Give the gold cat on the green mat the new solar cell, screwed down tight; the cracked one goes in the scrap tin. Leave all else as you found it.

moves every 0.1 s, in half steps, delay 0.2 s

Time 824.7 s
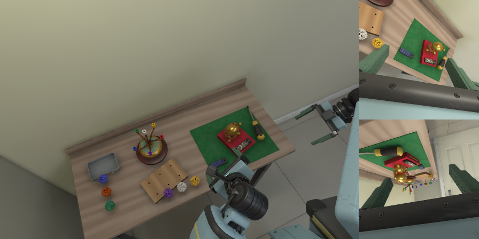C558 R612714359429568483528506404110e707725348 L524685317484569571574461554110e489690230

hold
R500496500 L500496500
R500486500e503482499 L501486498e501484496
R501472498e506464496 L501472498e502470494
R501460498e507452494 L501460498e502456490
R500452500e504448495 L501454498502500501500e506444483
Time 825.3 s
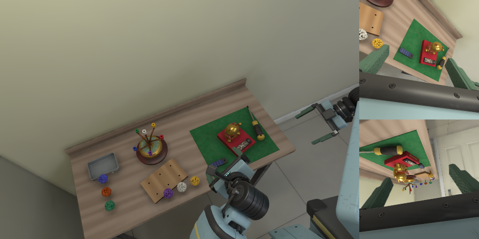C558 R612712359429568483528506404110e707724348 L524683317484568571574461554110e489688230

R500446500502500501500e501444498 L500446500e509430478
R500450500e503448497 L500450500e507436481
R500458500e503452497 L500458500e504448489
R500462500e501456496 L500460500e504452491
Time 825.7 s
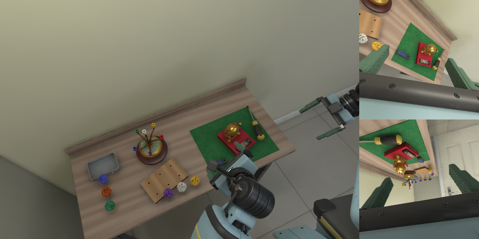C558 R612700358429568484528507404110e708712347 L524672316484568572574460554110e490675226

R500460500e500456496 L500460500e504450489
R500458500e501454496 L500458500e504450489
R500462500e501458496 L500462500e504454491
R500462500e501458496 L500464500e504454491
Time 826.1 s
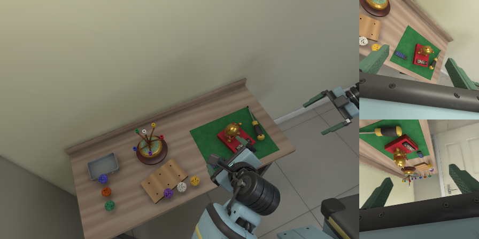C558 R612691358429568484528507404110e709702346 L524663316484568572574460554110e491664223

R500460500e501456496 L500460500e506450489
R500460500e501456496 L500460500e505452491
R500466500e502460494 L500464500e503458493
R500464500e502458494 L497464501e504454491
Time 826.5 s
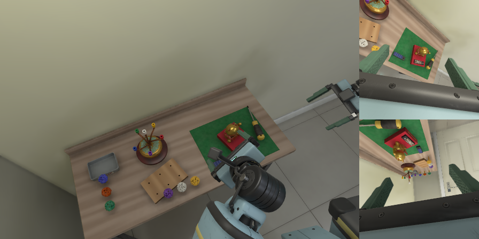C558 R612682358429568484528507404110e709692346 L524654316484568572574460554110e493653221

R499464502e503456493 L499464502e504450489
R499474502498500499500e504460491 L500472500e503456493
R500488500e505474491 L499486502498500499500e500470496
R500498500
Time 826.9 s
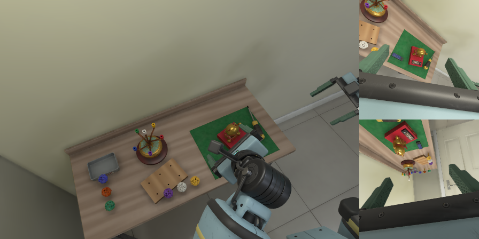C558 R612675359429568484528507404110e710683344 L524646316484568572574460554110e494642219

L499502502
hold
R500496500
hold
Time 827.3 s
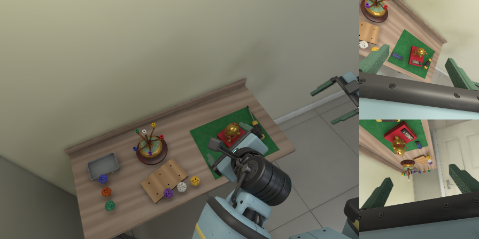C558 R612674359429568483528506404110e710680343 L524646317484569571574461555110e493638219

B502501501
B510503507
B523508516
B537513524
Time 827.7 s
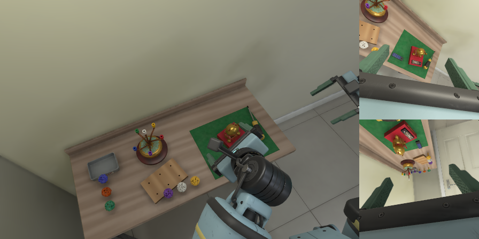C558 R611674359429568483528507404110e710680343 L524645317484568571574461555110e493638219

B547517530
B552520534
B552520535
B548518533
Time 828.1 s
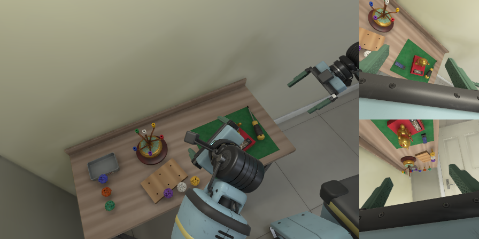C558 R592674372430568478536506407110e695679361 L508645323478569570569461560110e487638222

B540514527
B528510518
B513505509
hold
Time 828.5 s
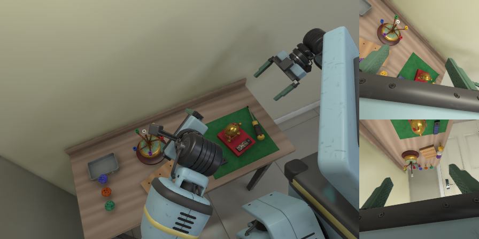C558 R567674386433568471544506411110e669679385 L488646329472569567563460566110e476638226

hold
hold
hold
hold
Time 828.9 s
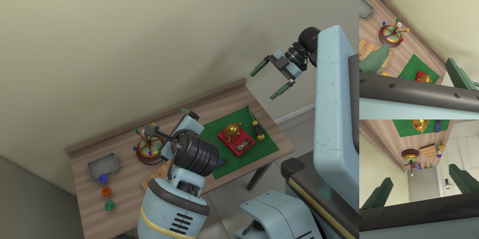C558 R566674385433568471545507411110e665679389 L487645328472568567563460567110e475638227

hold
hold
R521484508498506499460
R542468520496512499460
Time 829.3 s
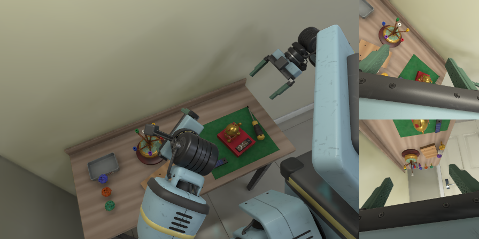C558 R566674386433568471545506411110e665679388 L487645329472569567563461567110e475638227

R561452530496516500460
R573444534496520500460
R576438535496522500472
R573440534494520500500
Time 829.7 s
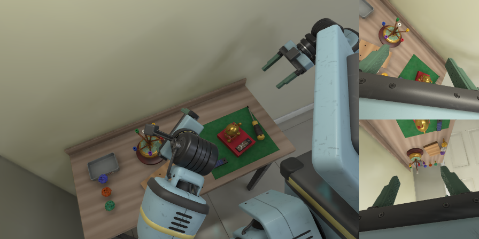C558 R576666391430568476536504407073e672677389 L487645329472569567563460567110e475638227

R560454527494516500500
R542468518498510499500
R522484510500506500500
hold
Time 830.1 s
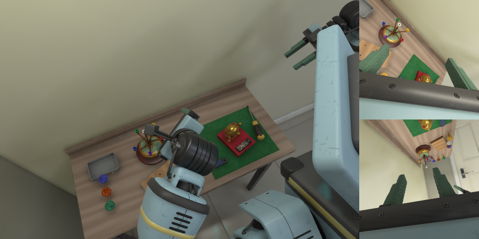C558 R590655398427567483523500403052e683671388 L487645329472569567563460567110e475638227

hold
R498500499
hold
L499500502
L499498504502502501500
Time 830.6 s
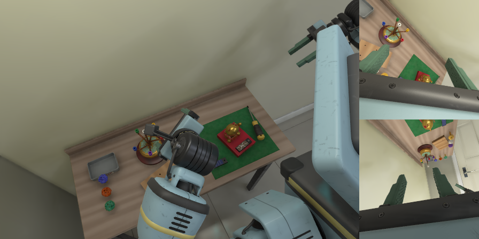C558 R592653398427567485521500402052e685670388 L487645329472569567563461567110e475638227

L499494508506504502500
L497490514507506503500
L495488519509508505500e498504499
L493484523512510507500e499506497
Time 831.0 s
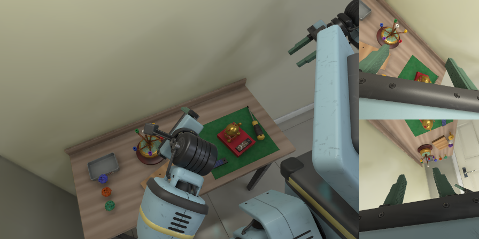C558 R592653398427567485521500402052e685670388 L487645330472566569565459565110e474639227

L495478526516512508500e497512503
L494476528517514511500e495516502
L492472531519514512500e495514502
L492466533522516515500e495516502
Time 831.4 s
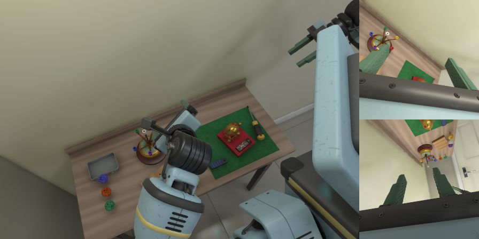C558 R592653398427567485521500402052e685670388 L485641335475558578572457555110e474641227

L491464535525516518500e493520506
R500500500 L491460535526518521500e493522508
L493456536528518523500e490526509
L494452534531518527500e491526512
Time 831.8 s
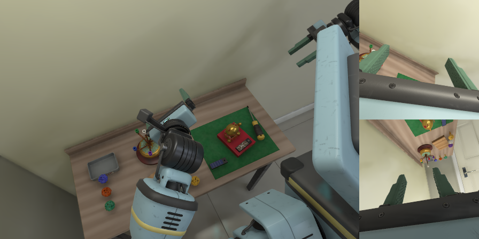C558 R592653398427567485521500402052e685670388 L484633343479540589583458538110e473644228

L494450532532518529500e492524510
L496446528535518532500e491528512
L496446526536516535500e490532515
L497448525538516536500e488534521
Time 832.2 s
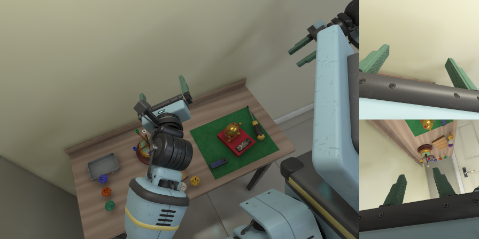C558 R592653398427567485521500402052e685669388 L482622350487515598594471517110e471649230

L500452522539514538500e490536522
L503456520540512541500e488540525
L506466519542512542500e488542532
L509478523542510542500e489548541
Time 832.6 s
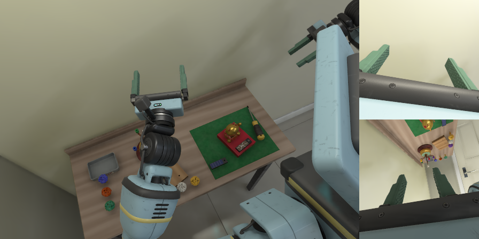C558 R592653398427567485521500402052e685670388 L482611355499484599600497500110e469656234

L513494527538510540500
L520504531533512536500
L526524538529514530500
L539536545525516529500e499556570
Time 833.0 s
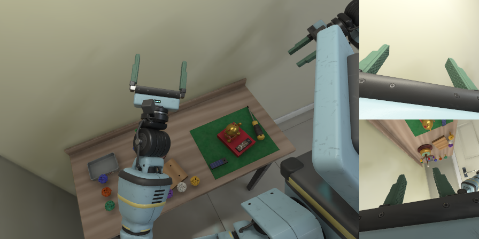C558 R592653398427567485521500402052e685670388 L484608360516458589596528496110e467665242

L550550553521518529500e503554576
L565562559516520530500e508548580
L582570559513524533500e514544582
L597578560509526533500e517538584
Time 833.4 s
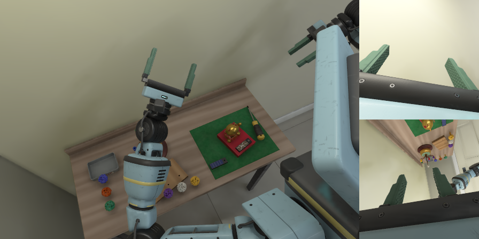C558 R592653398427567485521500402052e684670388 L493616370538448577586550491110e466677257

L610588559505528536500e523532586
L622598555504530540500e527528585
L631606550501532543500e533522587
L634614540498534544500e536518584
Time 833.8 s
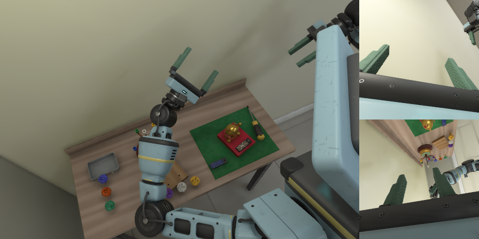C558 R592653398427567485521500402052e684670388 L516634383565457562567571479110e470686276

L636618530497536548500e540510581
L633624523496536550500e544506581
L625626513495534552500e546502575
L616630505495534554500e550498572
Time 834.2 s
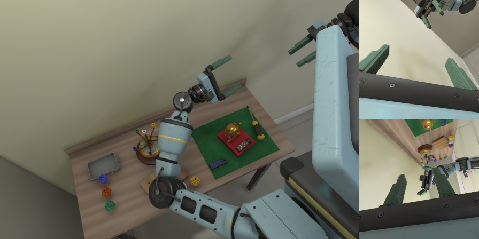C558 R592653398427567485521500402052e684670388 L545660391590484541531588466110e479690295

L603626499494534555500e551492569
L588624495493532557500e552490565
L572620491493530557500e553488559
L556614489494528555500e552486554
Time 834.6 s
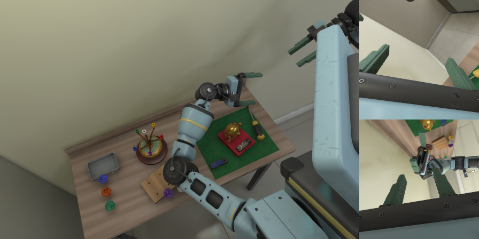C558 R592653398427567485521500402052e685669388 L570688392596524516484590460110e490690311

L541604488496526556500e552486548
L526594488496522556500e552484543
L514582490496520554500e552482539
L505572493500518551500e549484536
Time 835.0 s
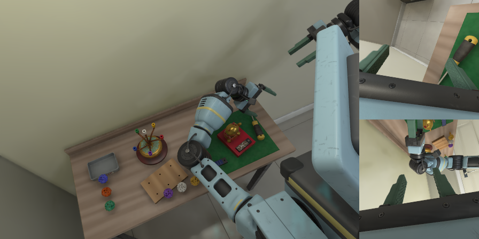C558 R592653398427567485521500402052e684670388 L581713390579562495441573465110e502688323

L499560497500516549500e547484533
L491548501499514547500e545484528
L489538502501512543500e542486525
L486530503502510539500e538486519
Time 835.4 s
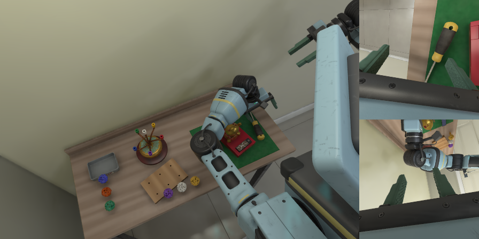C558 R592653398427567485521500402052e685670388 L582728389548586486414544474110e513684331

L484524503502508535500e535488515
L485516505503506531500e529488513
L485512505503504527500e525488514
L490506505502504522500e522492510
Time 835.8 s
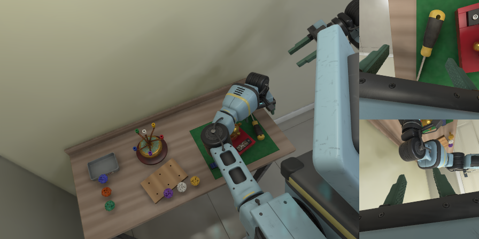C558 R592653398427567485521500402052e685669388 L579734389521597484403518481110e521681336

L490504505502504518500e519496507
L492502503501502513500
L495500502502500507500
L500500500501500503500
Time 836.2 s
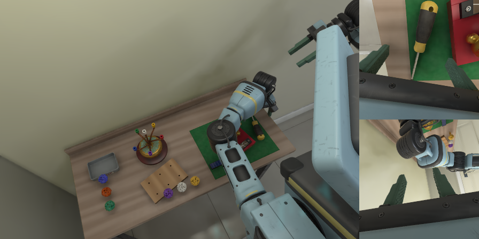C558 R592653398427567485521500402052e684670388 L576736390505599486401502484110e526680338

hold
hold
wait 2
L500500500500500500460
L500500500500500500460
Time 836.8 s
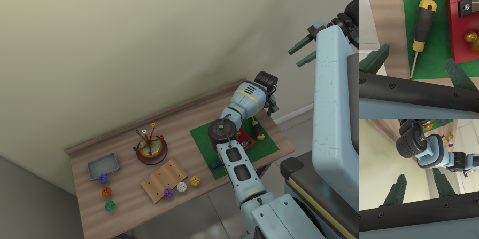C558 R592653398427567485521500402052e684670388 L576736390502599486401500484110e527679338

L500500500500500500460
L500500500500500500460
hold
hold
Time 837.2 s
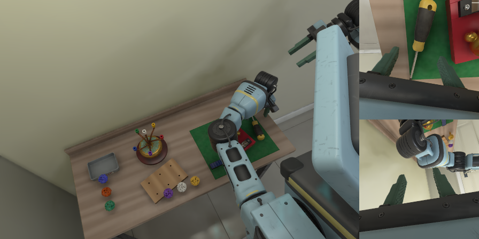C558 R592653398427567485521500402052e684670388 L576736390502599486401500484069e527679338

hold
hold
L501504498
L504516484
L508526473500502500500
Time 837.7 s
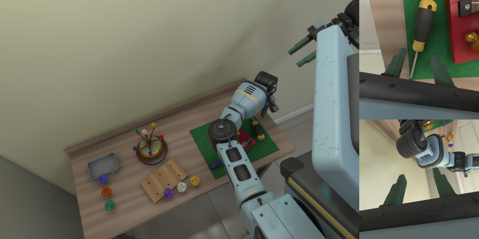C558 R592653398427567485521500402052e685670388 L576736390502599486401500484050e527679338

L506530479
L503528486
L501528492
L501526498
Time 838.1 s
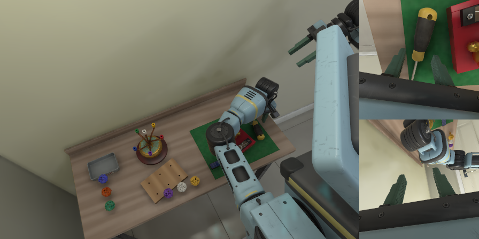C558 R592653398427567485521500402052e685670388 L577741386502599486401500485050e525682337

L500526500
L501524498
L500514500
hold
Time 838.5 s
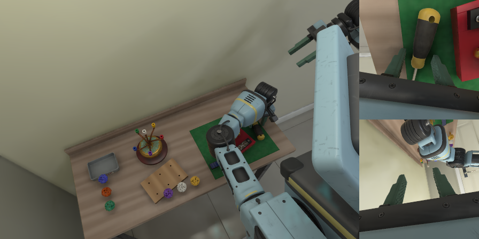C558 R592653398427567485521500402052e685670388 L578747385502599486401500485050e525685336

hold
L500500500500500500462
hold
hold
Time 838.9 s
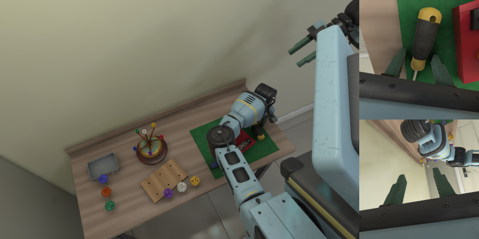C558 R592653398427567485521500402052e684670388 L578748385502599486401500485050e526686336

hold
hold
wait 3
L500474500
L500444500
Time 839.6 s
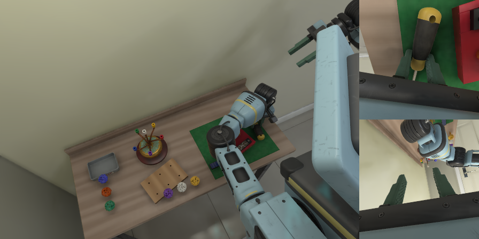C558 R592653398427567485521500402052e684670388 L578748385502599486401500485028e526686336

L498418499498494499500
L496408499494486500500
L492420499490478498500
L490438498489470496500
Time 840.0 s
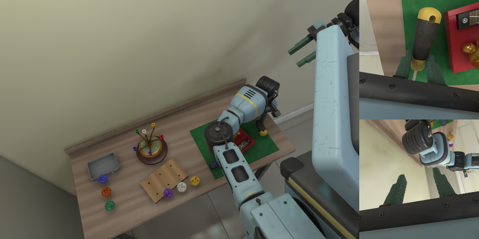C558 R592653398427567485521500402052e685670388 L577735385503599485402500482028e524681337

L487454499487466495500
L487464499487468495500
L487468499488468493500e485480499
L489470500488466493500e482480495
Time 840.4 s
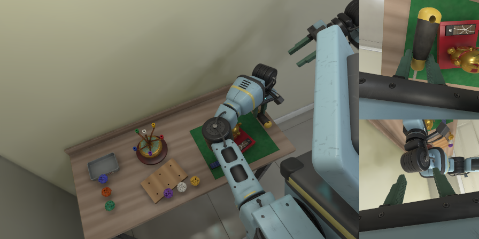C558 R592653398427567485521500402052e685670388 L575722385510597478408500460028e522675338

L491474501488466491500e484490496
L491476501488468491500
L489474500491468490500
R498502499 L489474500491468490500
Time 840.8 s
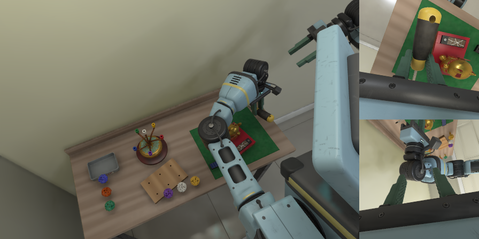C558 R592653398427567485521500402052e685670388 L573716385522594473421500438028e519672337

R487518495 L490476503491468490500
R474540490 L492476503492468488500
R461558485 L490474503492466488500
R454566480 L490474503492466488500
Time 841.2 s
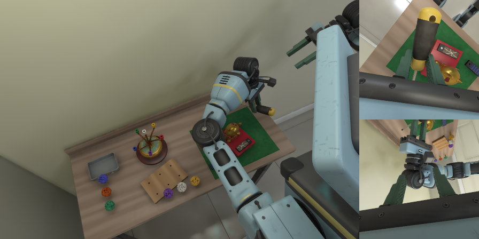C558 R590656398427567485521501402052e684670388 L570710386535590473439500421028e514672335

R461558483 L490474503494468487500
R475540488 L490474505496468488500
R487520495 L490474505494468487500
L490474505495468485500
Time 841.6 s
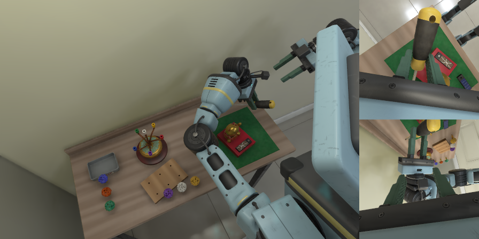C558 R581669394427567485521500402052e681678387 L568704386549585479461500408028e508673332

R500500500 L489474507497468484500
L489474507499466487500
L489472507499466487500
L489472507501468485500
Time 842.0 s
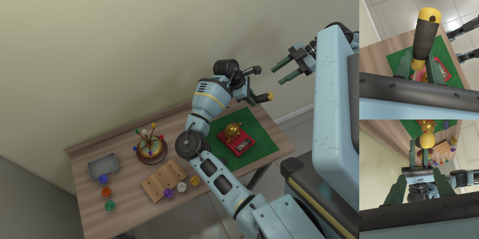C558 R580671394427567485521500402052e681679387 L566698388562578491485500401028e501675327

L488474508501468485500
L488476508501470485500
L491478507502476490500
L492486503501482492500
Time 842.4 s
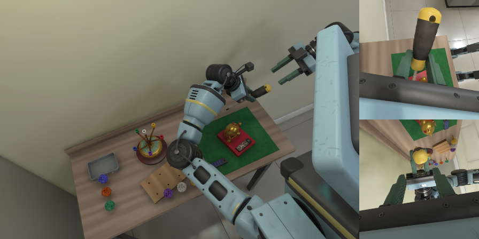C558 R580670394427567485521500402052e681679387 L563693389570571507510500401028e494677321

L497492501
hold
hold
hold
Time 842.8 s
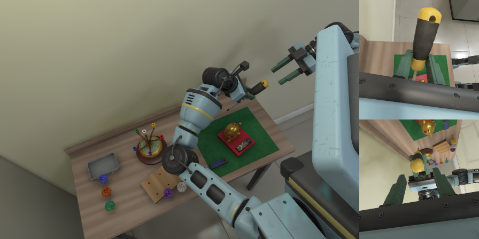C558 R580670394427567485521500402052e681679387 L562690390572568515521500402028e490678317

hold
R483516500499500497500
R468532499
R460538498
R461538496501500498500
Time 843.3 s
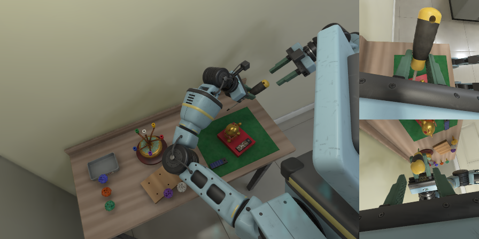C558 R578673394428567484521500402052e680679387 L562690390572568515521500402028e490678317

R462536492
R464534493
R466532494500500500500
R472526494
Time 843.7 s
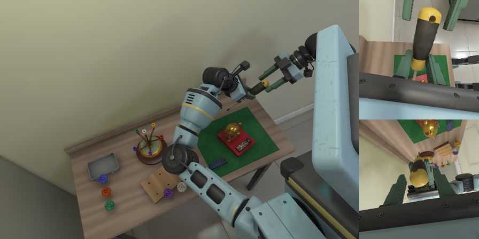C558 R569681392429568484521500402052e674683387 L562690390572568515521500402028e490678317

R484516496
hold
R500500500
R500498500500500500463
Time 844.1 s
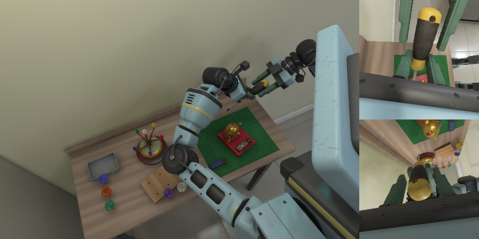C558 R565686391429568484522500402052e670686387 L562690390572568515521500402028e490678317

hold
R500500500
hold
hold
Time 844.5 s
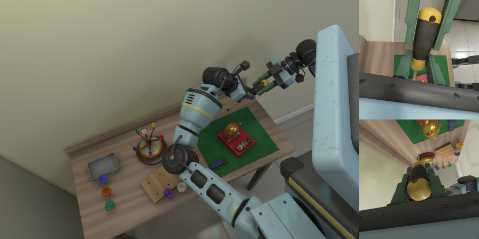C558 R565686391429568484522500402033e670685387 L562690390572568515521500402028e490678317

hold
L500500500500500500530
hold
hold
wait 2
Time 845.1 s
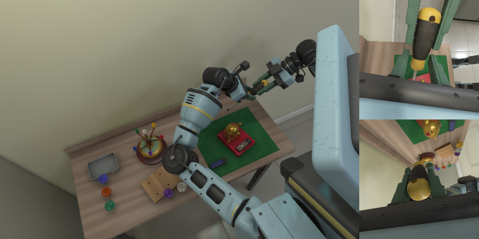C558 R565686391429568484521500402033e670686387 L562690390572568515521500402045e490678317

hold
R515500501 L496502488500494500500
R538500506501502498500 L492504465500486500500
R547486501502508490500 L487506439499480502479
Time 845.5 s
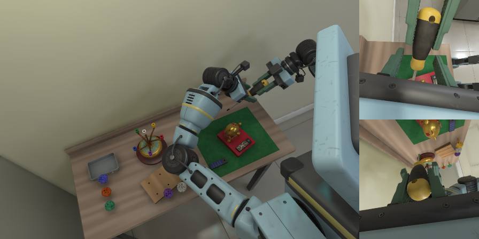C558 R565686391429568484522500402033e670686387 L562690390572568516521500402058e490678317

R534460485503516480500 L484506419499474502500
R513442473504522474500 L478516412500470500500
R496436466502524473500 L477536414500470500500
R489440466502526473500 L483558427500474500500
